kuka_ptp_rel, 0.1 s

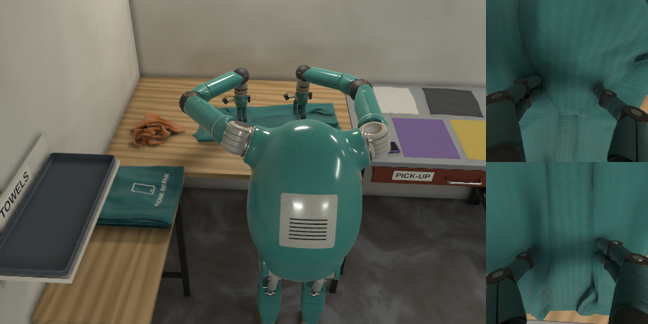R joints 116 30 -86 58 97 -82 42, 617 -23 820, 1 0 -100, 99 17 0, 86, tips 0 -52 146, 12 51 147, -12 51 147. L joints 93 65 -62 88 86 -90 -126, 573 252 822, 1 0 -100, 99 17 1, 80, tips 0 50 145, 12 -47 146, -12 -48 146. Torso joints 385. Base. Camera -1267 160 2074, 77 3 -63, 5 -100 0

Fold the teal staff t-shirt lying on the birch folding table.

R: PTP_REL {A1 -0.13, A2 -0.50, A3 0.36, A4 -1.37, A5 0.25, A6 -0.23, A7 -2.37}
R: GRIP(85.8)
L: PTP_REL {A1 -0.25, A2 0.32, A3 0.18, A4 0.84, A5 0.25, A6 -0.09, A7 1.60}
L: GRIP(81.3)
